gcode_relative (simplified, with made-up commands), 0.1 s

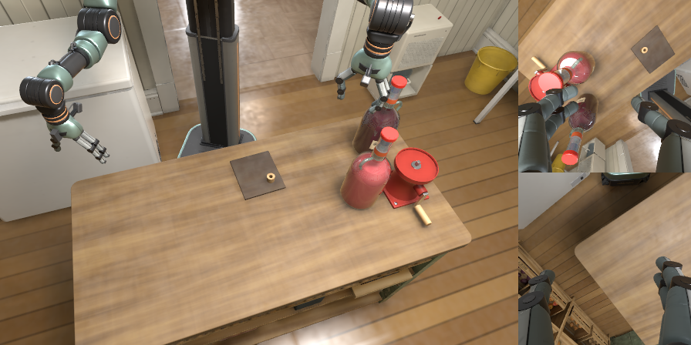R 613 -198 989, 0 0 -100, 0 100 0, 126, tips 0 -75 146, 12 74 147, -12 74 147. L 435 559 1203, 0 0 -100, -24 -97 0, 69, tips 0 44 146, 12 -42 147, -12 -43 147. Base. Camera 1136 420 1824, -56 -8 -82, -20 98 4

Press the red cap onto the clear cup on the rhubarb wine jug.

M2
